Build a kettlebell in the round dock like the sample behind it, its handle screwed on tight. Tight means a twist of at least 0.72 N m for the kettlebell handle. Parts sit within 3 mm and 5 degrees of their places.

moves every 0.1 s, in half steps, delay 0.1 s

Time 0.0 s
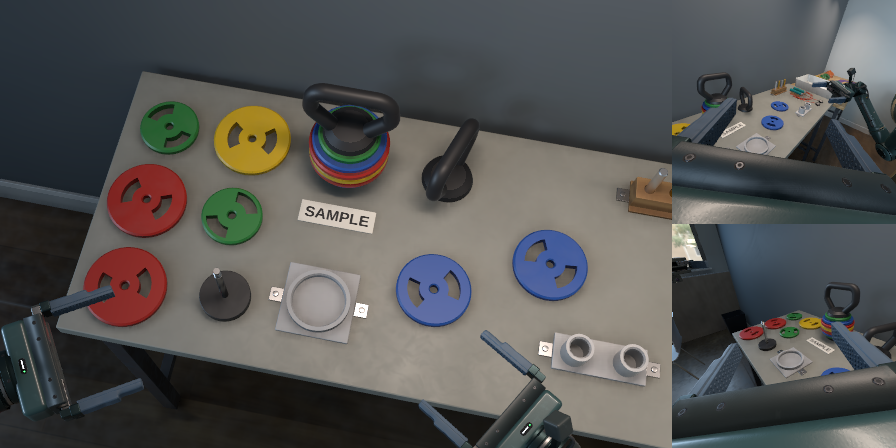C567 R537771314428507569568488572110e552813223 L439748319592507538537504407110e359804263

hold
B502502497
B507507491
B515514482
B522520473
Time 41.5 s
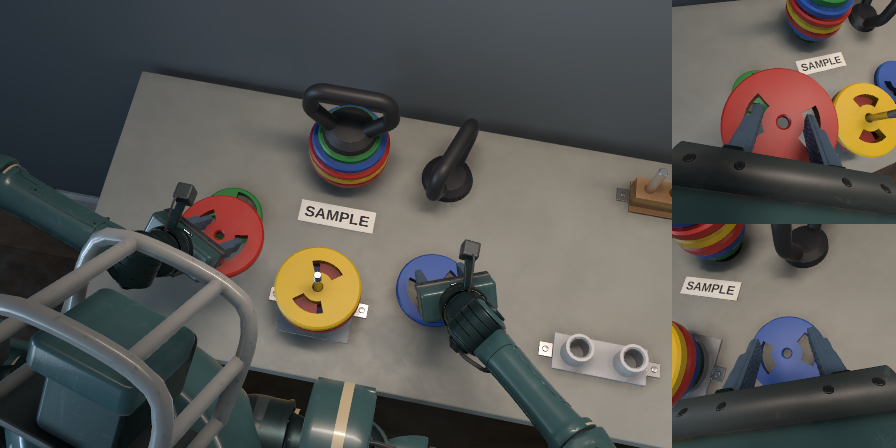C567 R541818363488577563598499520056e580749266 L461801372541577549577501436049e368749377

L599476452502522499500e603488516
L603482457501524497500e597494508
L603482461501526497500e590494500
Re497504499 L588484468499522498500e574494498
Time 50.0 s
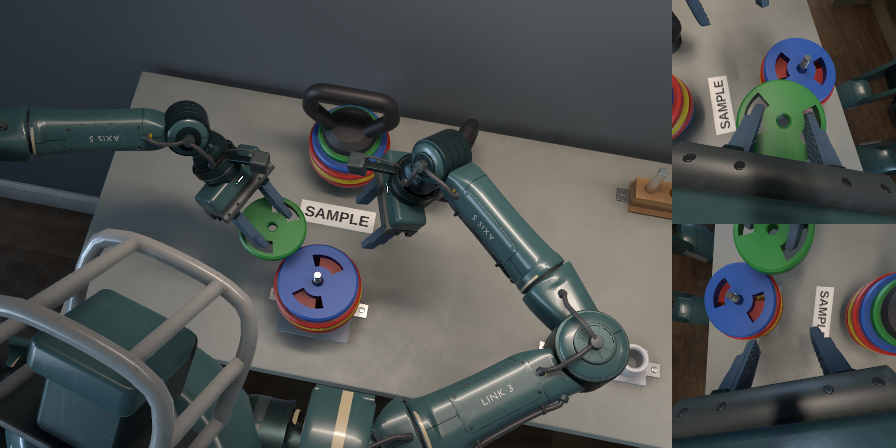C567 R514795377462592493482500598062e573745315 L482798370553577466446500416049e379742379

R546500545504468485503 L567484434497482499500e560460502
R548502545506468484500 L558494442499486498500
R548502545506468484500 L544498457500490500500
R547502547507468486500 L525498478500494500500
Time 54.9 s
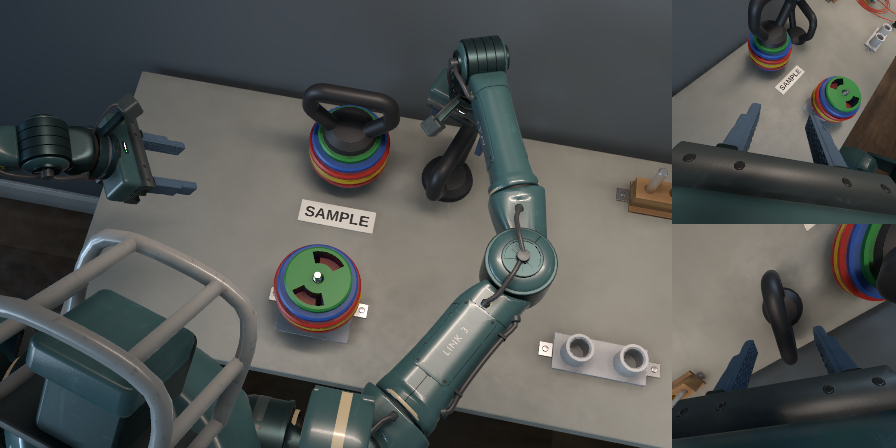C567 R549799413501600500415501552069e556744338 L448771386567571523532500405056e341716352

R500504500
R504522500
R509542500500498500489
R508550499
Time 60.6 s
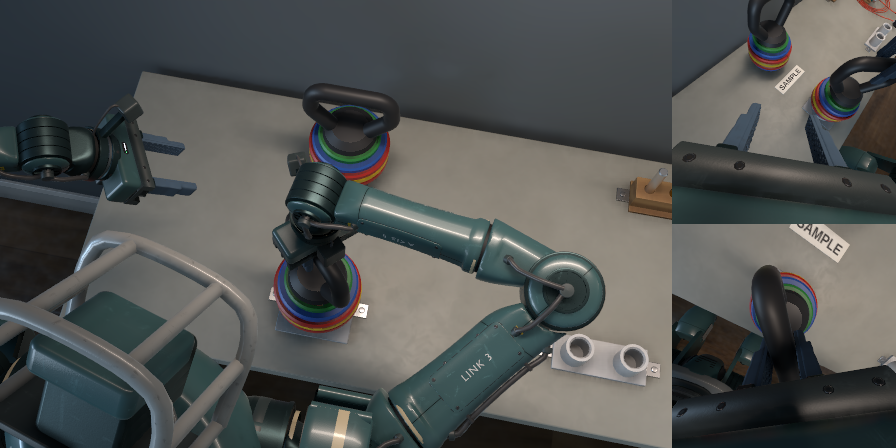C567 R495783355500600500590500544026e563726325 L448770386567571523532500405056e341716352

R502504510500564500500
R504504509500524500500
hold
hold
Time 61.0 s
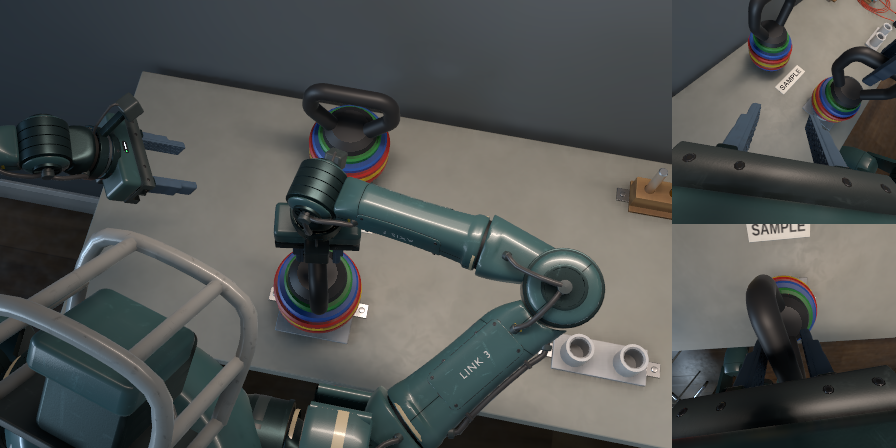C567 R495784357500600500600500496046e563724325 L448771386566571523532500405056e341716352

hold
R500494500
R499466498
R496438502500498500485e492470492
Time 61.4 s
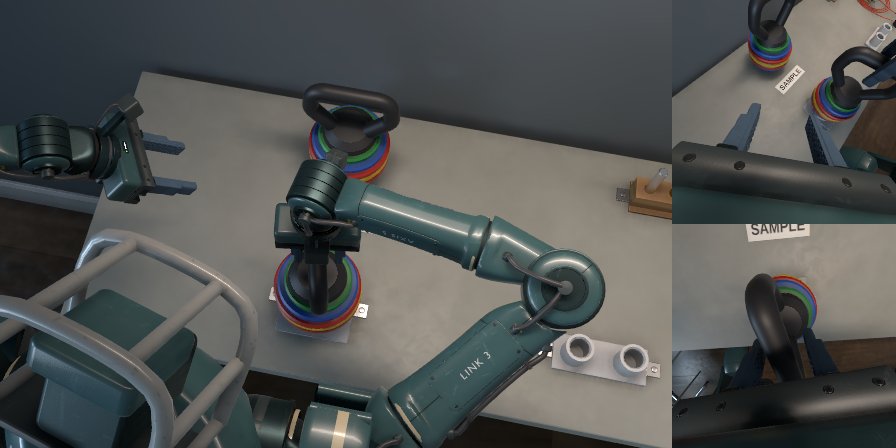C567 R495783356500600500600500496046e563723324 L448771386566571523532500405056e341716352

R482438510500488500500e480466504
R468452521500476500467
R458480529500468500500
R457508532500468500475
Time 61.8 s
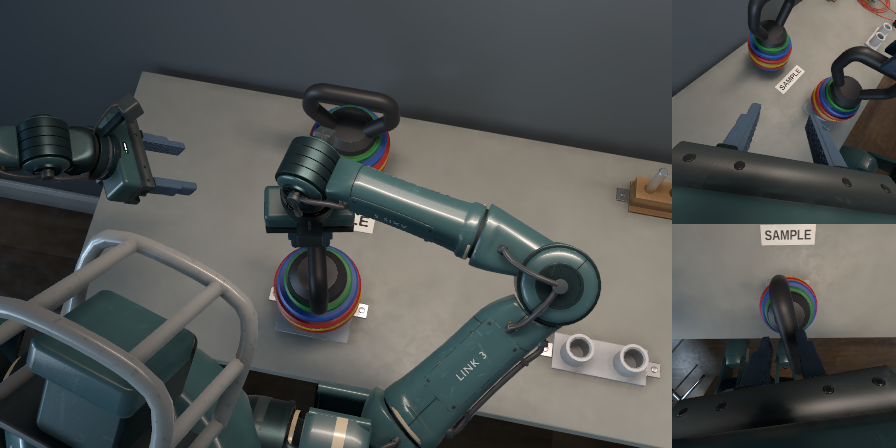C567 R491771359500600500600500506025e559718326 L448771386566571523532500405056e341716352

R472538521500478500500
R491552508
R498538501500498500500
hold
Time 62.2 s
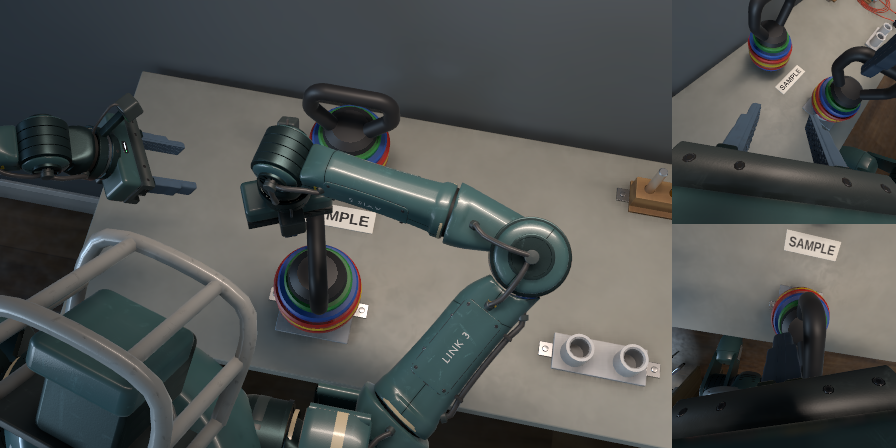C567 R485778363500600500597500522000e554721333 L448771386566571523532500405056e341716352

hold
hold
R514500511500488500500
R528500523500474500500
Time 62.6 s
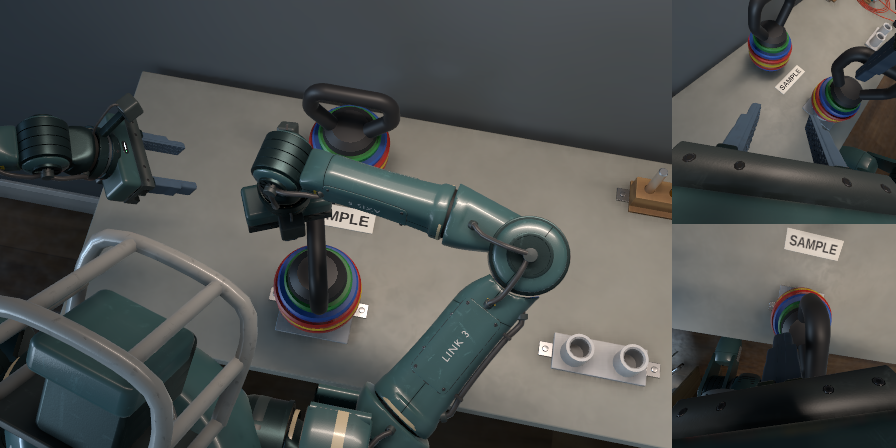C567 R485779363501600500597499524000e554722333 L448770386567571523532500405056e341716352

R541502524501470502500
R553502516500470500500
R571500502500470500500
R578500479500470500500e553516442
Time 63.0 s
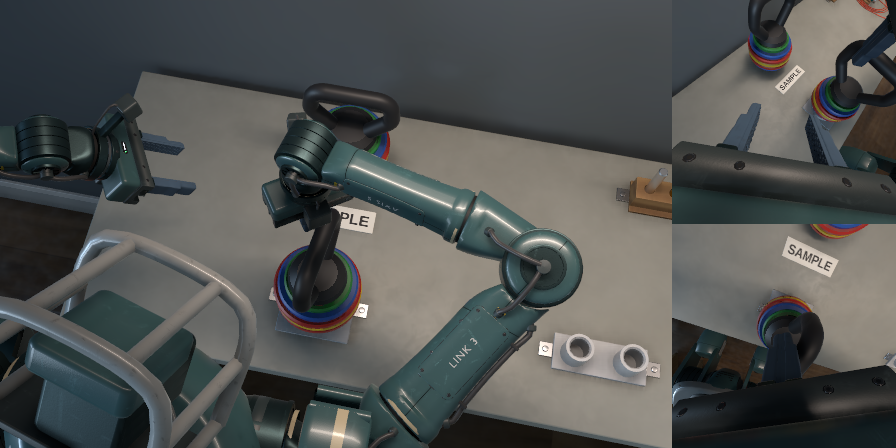C567 R493779367500600500591500542000e559725330 L448770386567571523532500405056e341716352

R566502451502470499500e552512434
R545502428501470497500e544508435
R512500418499470498500
R481500421498470501500
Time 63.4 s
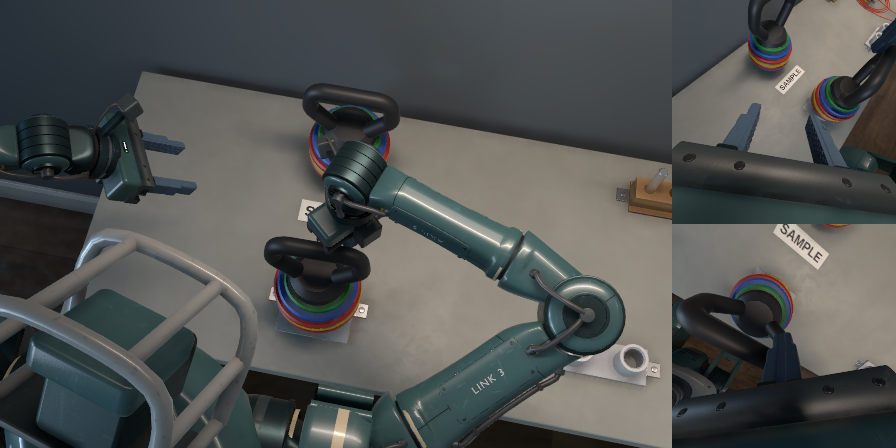C567 R507779356500600501577499564000e571728315 L448771386567571522532500405056e341716352

R450500437498470501500
R430500454497470499500
R418500488499470498500
R417500519500470500500
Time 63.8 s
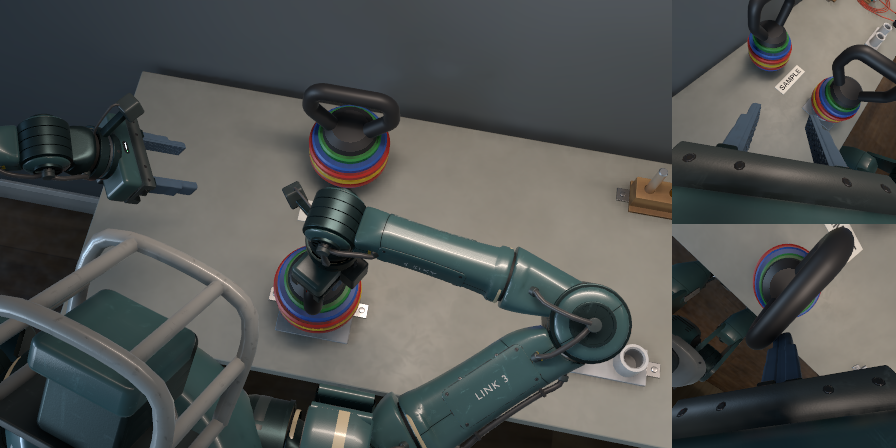C567 R496779344501600500560499580000e565725323 L448770386566571523532500405056e341716352

R432500549499470503500e441488565
R454500570499470503500
R489500579501470502500
R519502579501470502500
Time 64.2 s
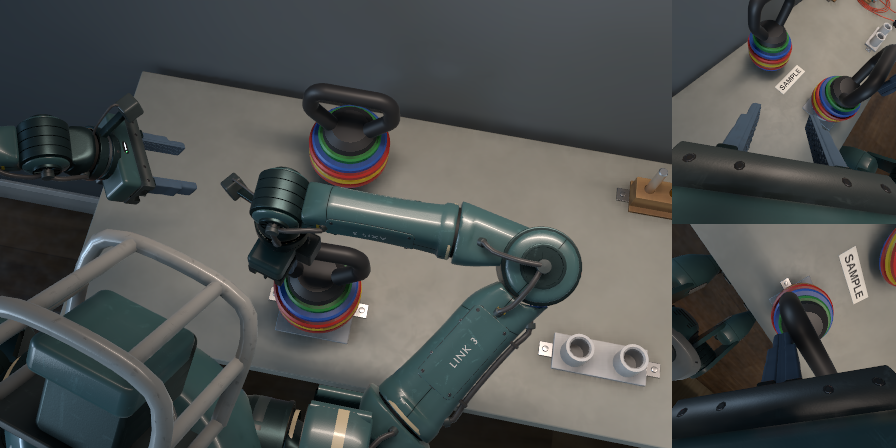C567 R483779355501600499540500592000e555725334 L448770386566571523532500405056e341716352

R550502570503472501500
R570502546502472499500
R582500512502470499500
R583500481500470500500e554514439
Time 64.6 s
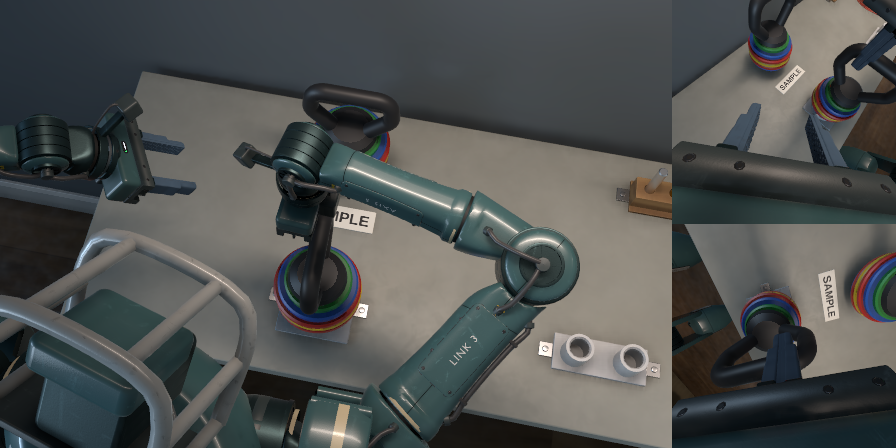C567 R492780367500600500521500598000e559728332 L448770386567571523532500405056e341716352

R566500451500470500500e552510434
R544500431500470500500e544508435
R513500420499470498500
R482500418499470498500
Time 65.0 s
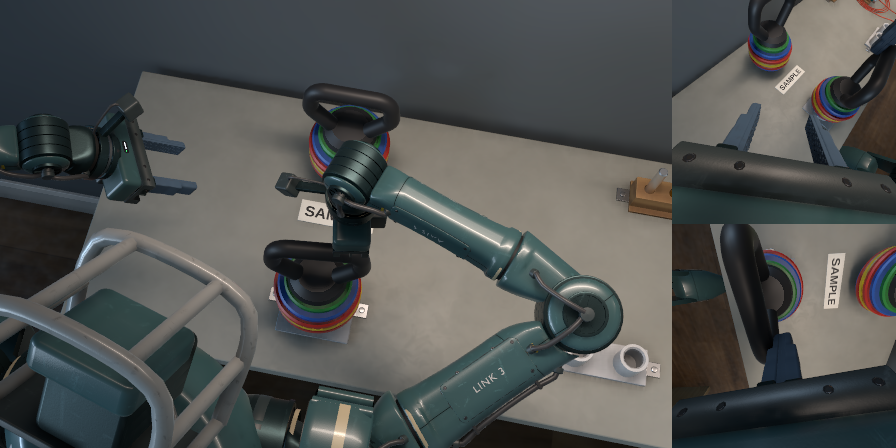C567 R507780356500600500495500600000e571731316 L448771386567571522532500405056e341716352

R451500434500470500500
R431502456500470500500
R418502488498470501500
R418500516498470501500
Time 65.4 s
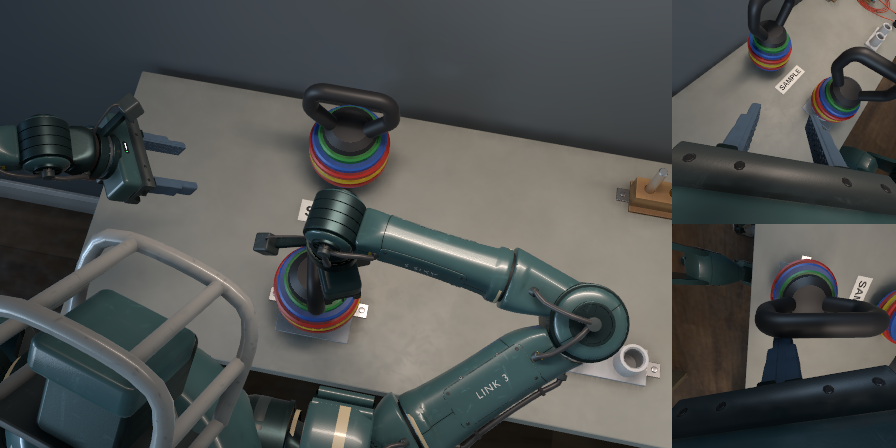C567 R498780344501600501475499597000e569730320 L448770386566571523532500405056e341716352

R433500547498470501500e440490568
R454500568500470500500e453498551
R483500582501470502500e473506529
R516502582501470502500
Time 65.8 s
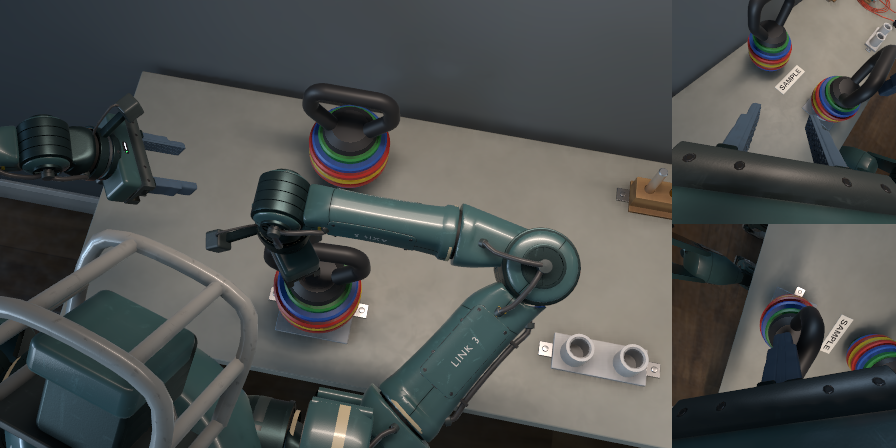C567 R484780353501600500454501589000e556728334 L448770386566571523532500405056e341716352

R549500568503470501500
R572500545502470499500
R583500516500472500500
R583502485500472500500
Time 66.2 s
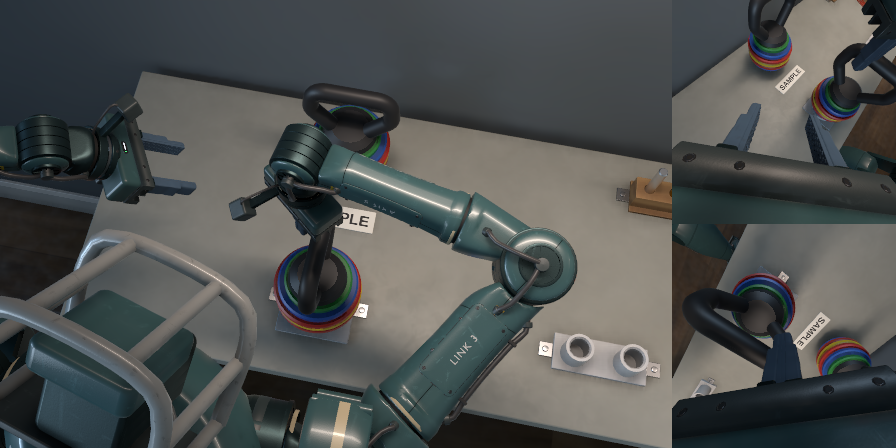C567 R494780367500600500432500574000e562733330 L448770386567571523532500405056e341716352

R569502452502470499500
R548502431502470499500
R515500419500470500500e530502450
R484500420499470498500e513492475
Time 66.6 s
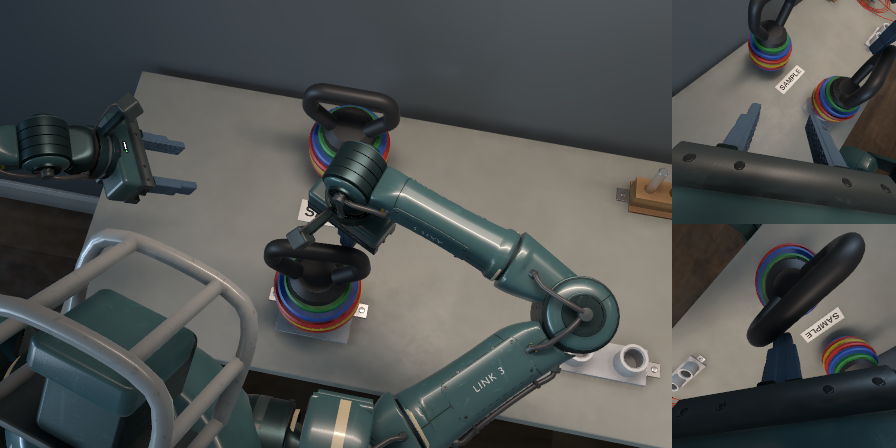C567 R507780356500600501418499557000e571735317 L448770386567571523532500405056e341716352

R466500436497470499500e500490500
R460500459498470501500
R464500477500470500500
R473500488500472500500
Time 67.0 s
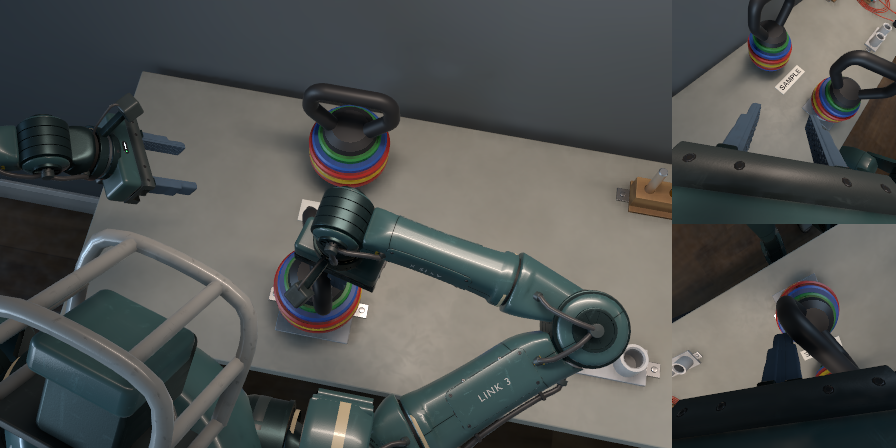C567 R500780344500600500407500536000e570733319 L448771386566571523532500405056e341716352

R485500496498482501500
R495500498
hold
hold
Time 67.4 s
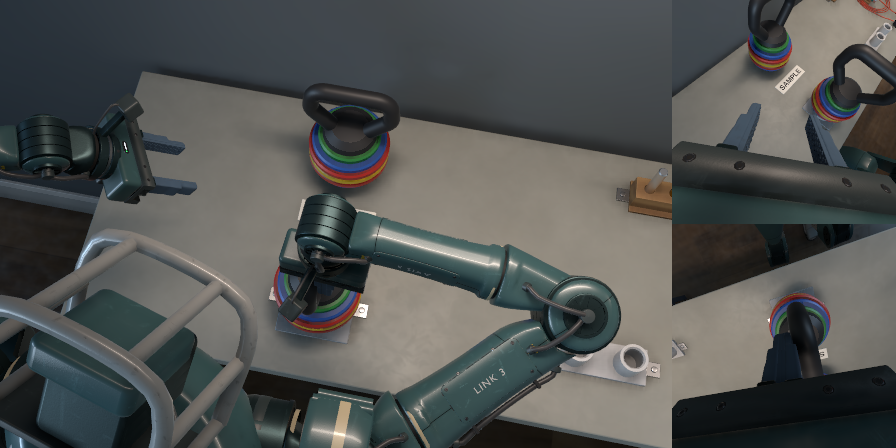C567 R497780343500600500403500526000e569733321 L448771386566571523532500405056e341716352

R498474501
R498452505500500500535
R493460534500494500500
R490482561500490500540
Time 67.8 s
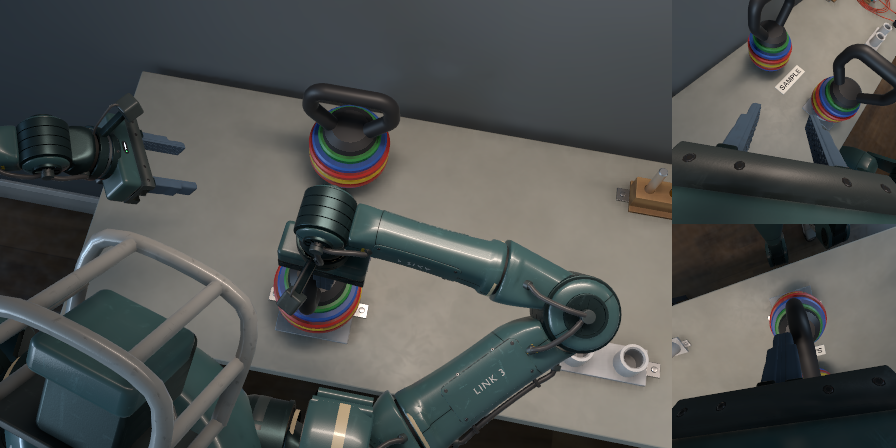C567 R497774345500600500403500525003e568731321 L448770386567571523532500405056e341716352

R489516559500492500540
R494542540500494500500e489516520
R497554519e496520511
R501554506e502522504
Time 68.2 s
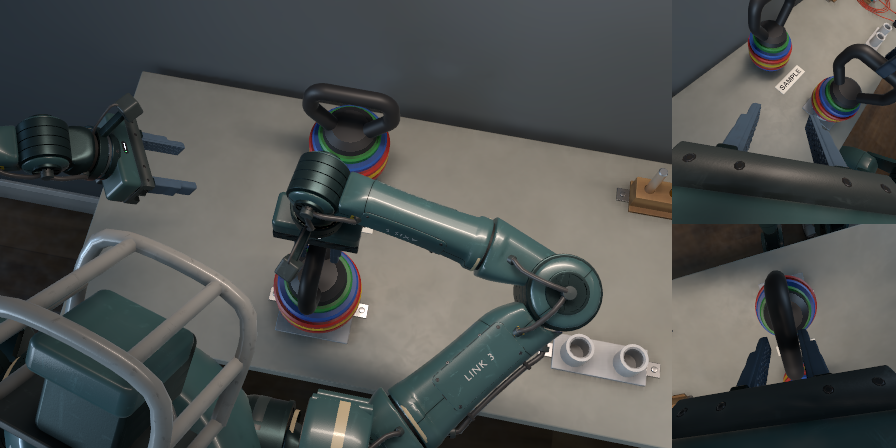C567 R495780356500600499402500519044e564734327 L448770386566571523532500405056e341716352

R500530500
hold
hold
R500500500500500500460
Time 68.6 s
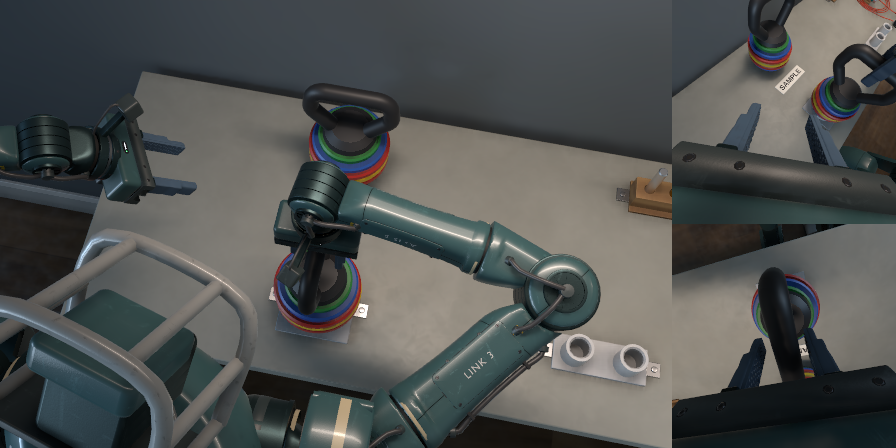C567 R495784356500600500402500519048e565735328 L448770386567571523532500405056e341716352

R500500500500500500460
R500500500500500500460
R500500500500500500465
hold
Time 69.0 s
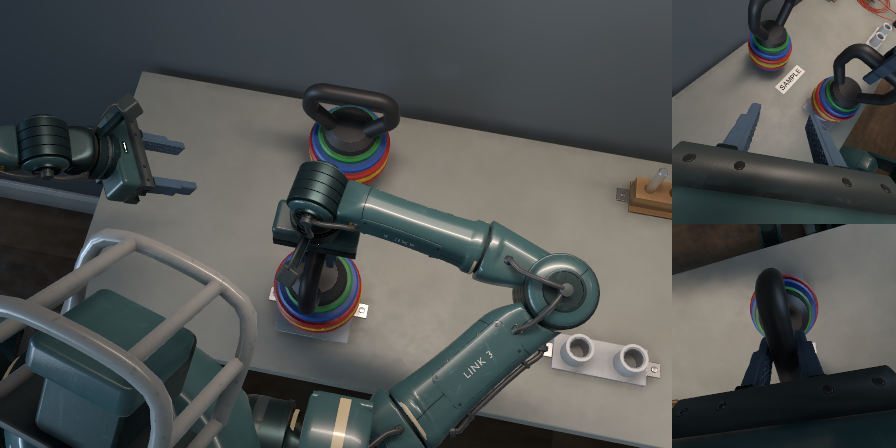C567 R494784356500600500402500519026e564735328 L448771386567571523532500405056e341716352

hold
R506500499499506498500
R506500499499536498500
R506502499499568498500
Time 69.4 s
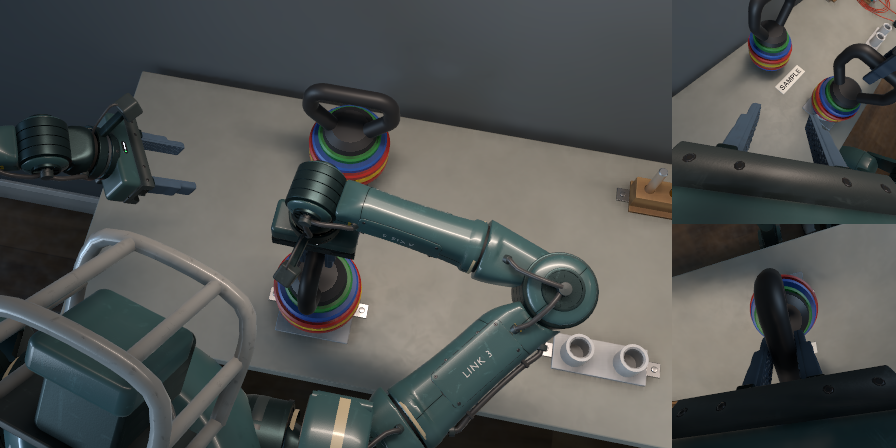C567 R494784356500600500405500530026e564735328 L448771386567571523532500405056e341716352

R506502499499582498500
R506502499499586498500e500488496
R506502499499586498500
R506502499499586498500
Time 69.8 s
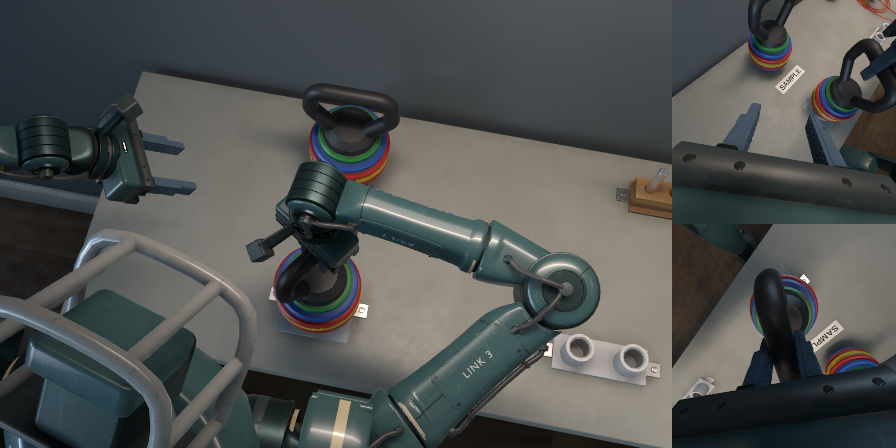C567 R494784356500600500441500580026e564733327 L448771386567571523532500405056e341716352

R506504499499586498500
R506504499499584498500e500488496
R506504499499574498500
R506504499499564498500
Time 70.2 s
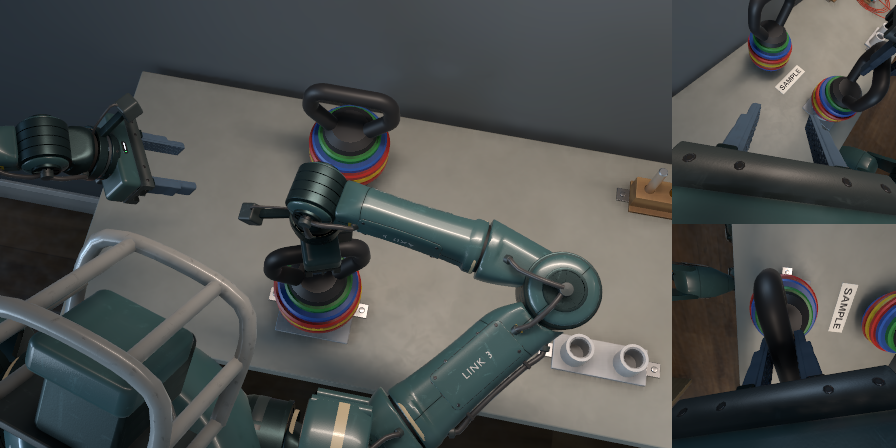C567 R494784356500600500491500600026e564731327 L448770386567571523532500405056e341716352

R506504499499556498500
R504504500497552499500
R504504500500538500500
hold
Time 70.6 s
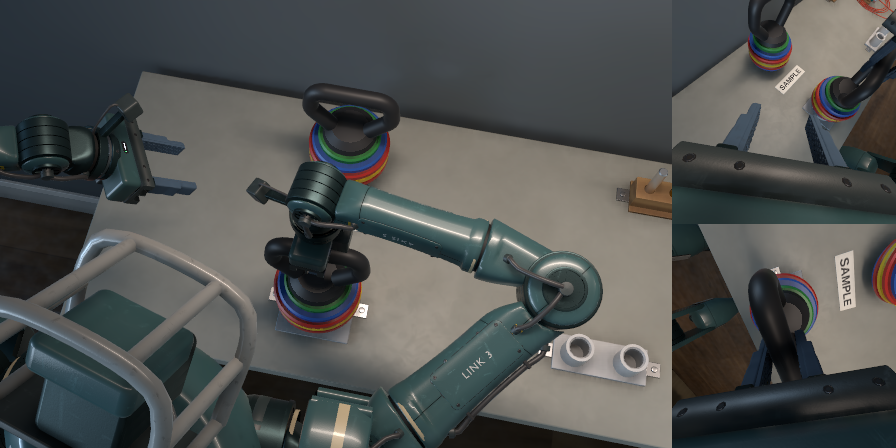C567 R495784356500600500527500596028e564730327 L448770386567571523532500405056e341716352

hold
R504504500499508498540
R503504501499508498540
R503504501500506500540
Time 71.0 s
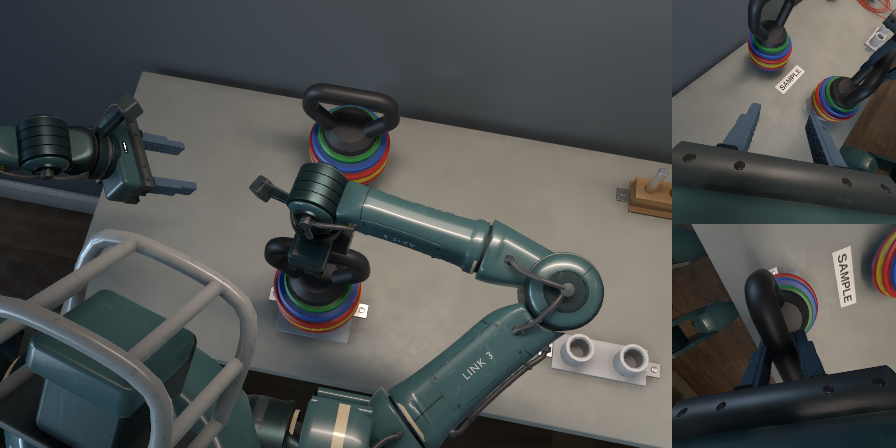C567 R495784356500600500531500595034e564730326 L448770386567571523532500405056e341716352

R500500500500504500532
hold
hold
hold
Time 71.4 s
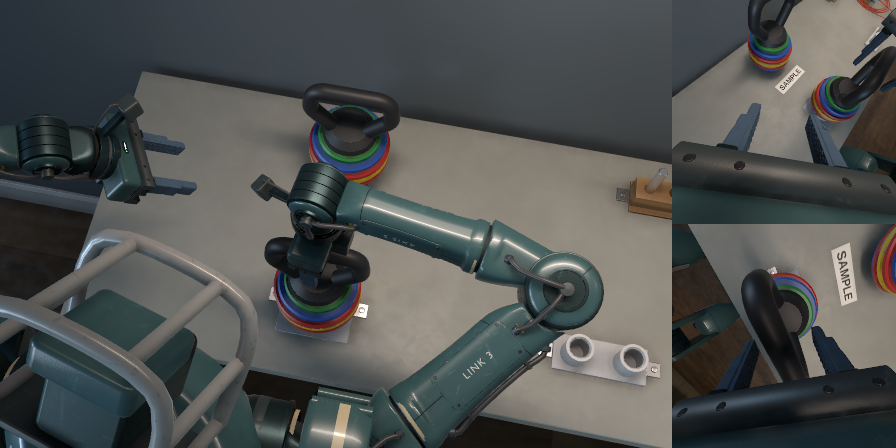C567 R495785356500600500533500594068e564730326 L448770386567571523532500405056e341716352

hold
R500494500
R500470500
R502442499e500470489
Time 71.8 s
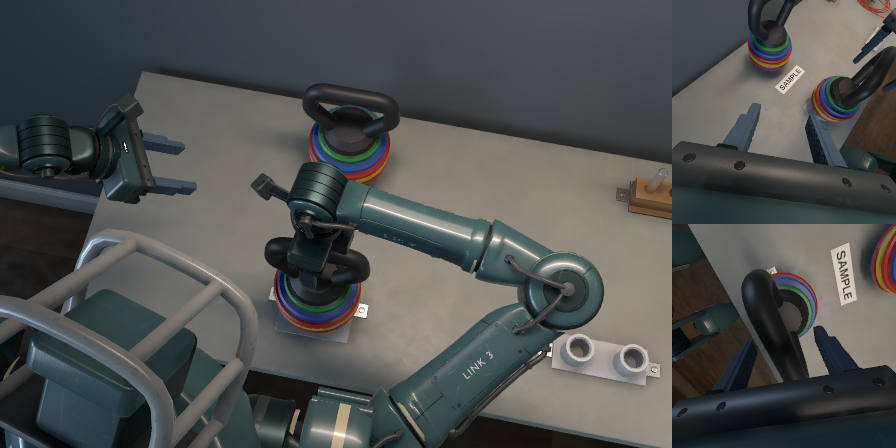C567 R495783356500600500533500594070e564730326 L448770386566571523532500405056e341716352

R514426498502504504500e508466473
R533426494503508507500
R560452491504514514500
R583478490507522516500
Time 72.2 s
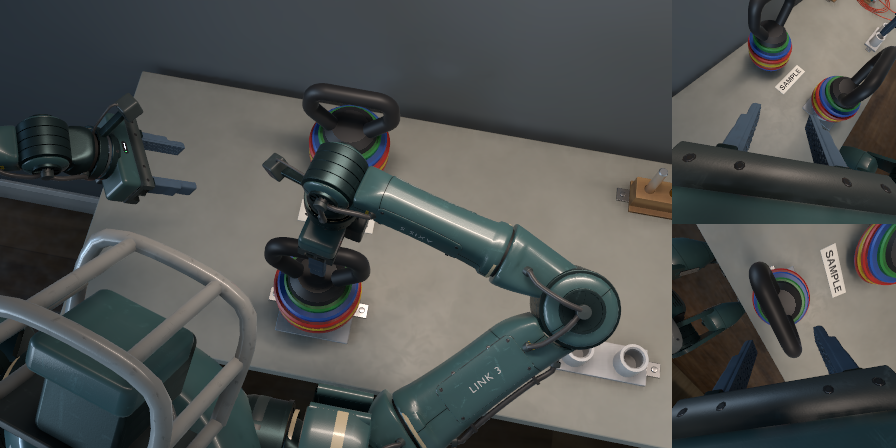C567 R502768355495600503539500592070e569726316 L448770386567571523532500405056e341716352

R595490487507524516500
R593492488509524516500
R592492490510524518500
R590492491512524517500
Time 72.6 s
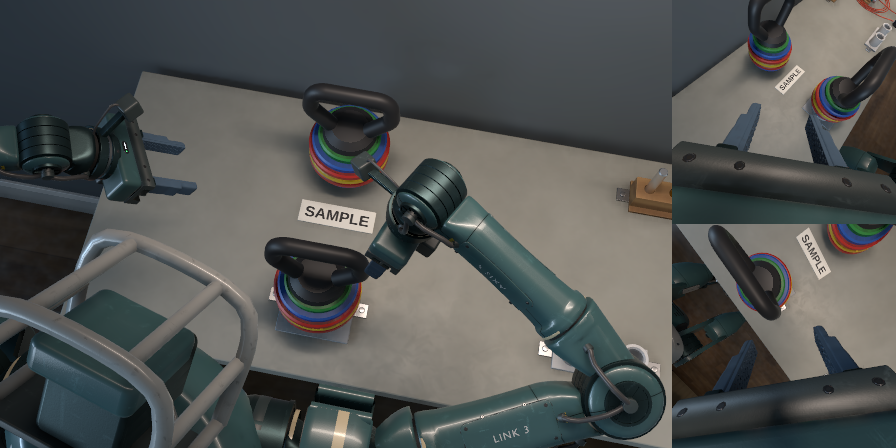C567 R520766353484598510554500584070e578734298 L448770386567571523532500405056e341716352

R581494491510522513500
R565494493508518509500
R536496497
hold
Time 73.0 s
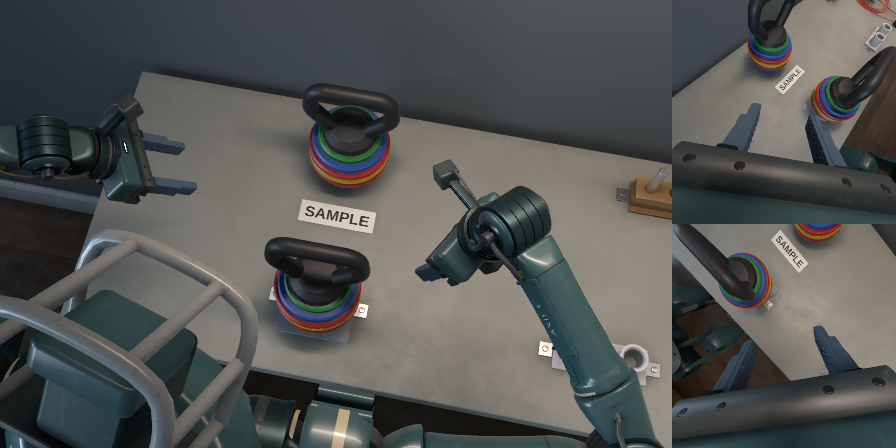C567 R536764351477595520566500575070e581742280 L448770386567571523532500405056e341716352

hold
hold
hold
hold
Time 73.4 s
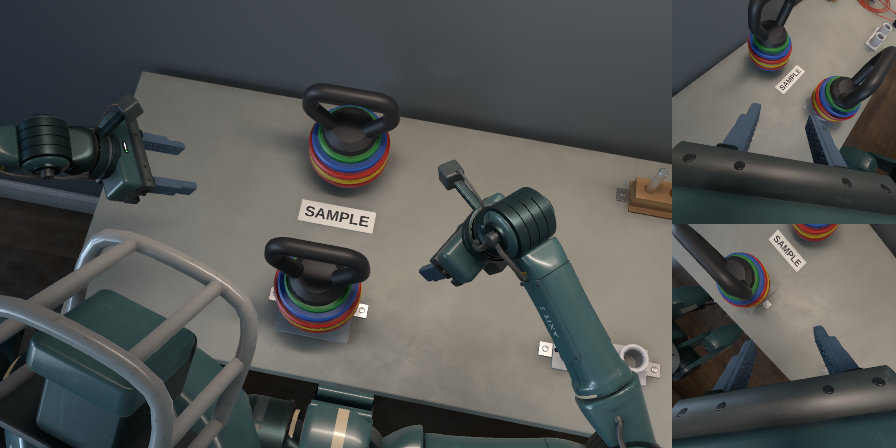C567 R536764351477595520565500576070e581742279 L448770386567571523532500405056e341716352

hold
hold
hold
hold
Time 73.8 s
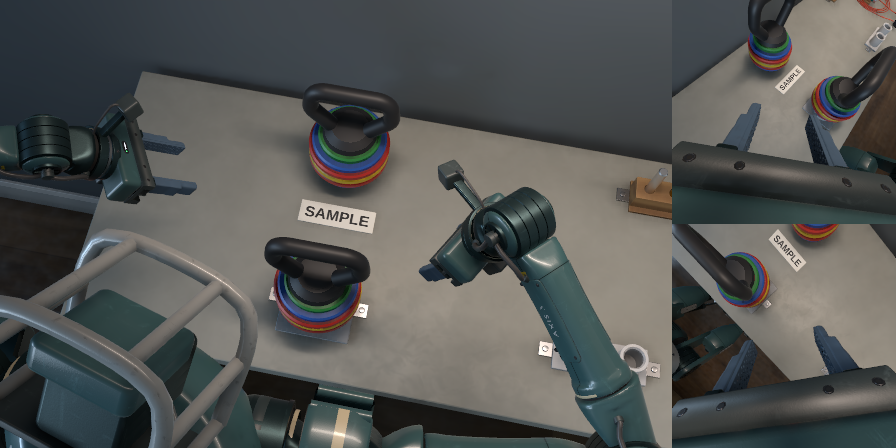C567 R536764351477595520565500576070e581742279 L448770386566571523532500405056e341716352

hold
hold
hold
hold
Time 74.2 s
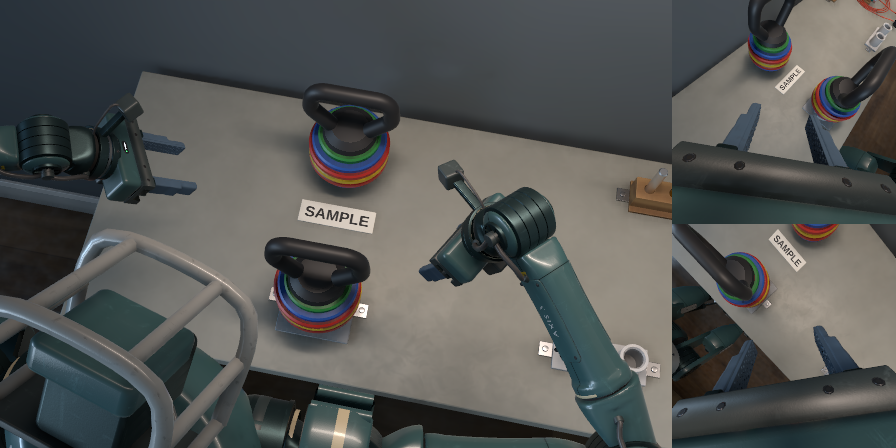C567 R536764351477595520565500576070e581742279 L448770386566571523532500405056e341716352

done
